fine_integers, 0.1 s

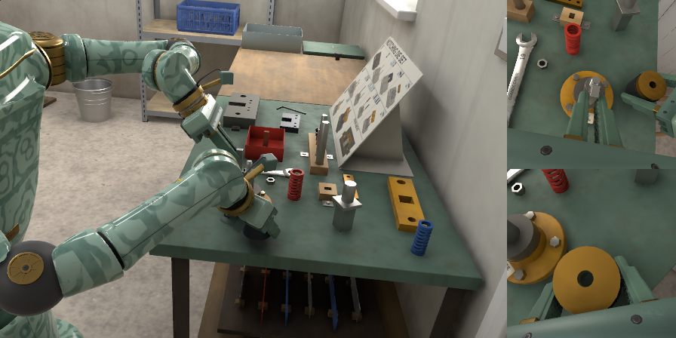R 658 84 25, 29 57 -77, 89 -46 0, 58. L 576 176 122, 63 7 -77, 11 -99 0, 9. Base. Camera 742 -623 535, -13 87 -48, 98 19 7
65779,8365,2490,-22784,-13793,-8206,5766,57569,17565,12195,-29131,-1667,-10493,877,0,0,0

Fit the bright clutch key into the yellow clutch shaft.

65689,8318,2771,-22778,-13787,-8240,4757,57533,17586,12258,-29137,-1656,-10536,0,-13,-2,0
